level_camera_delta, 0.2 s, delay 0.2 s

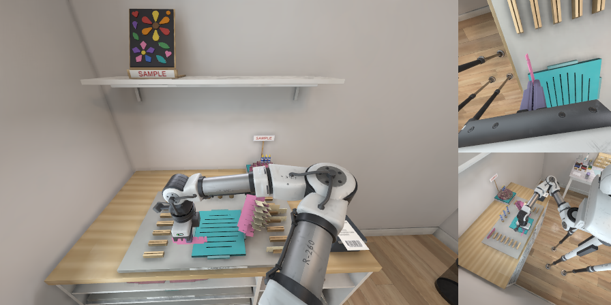R -137 515 316, 1 100 0, -3 0 100, 1. Base. Camera 620, 0 49 87, 100 0 0

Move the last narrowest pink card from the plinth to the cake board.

R405504489499500498499 B500500500
